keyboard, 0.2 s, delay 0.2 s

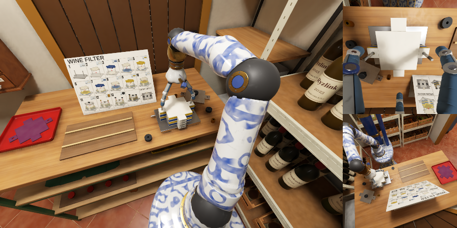R 19 441 525, -1 100 -2, -98 -1 21, 142, tips 0 -88 143, 77 44 143, -77 44 143. Base. Camera 593, 0 74 67, 100 0 0

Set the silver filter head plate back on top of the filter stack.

> d26 r5 w33 e5 x6 index -1 0 0 middle 2 -2 0
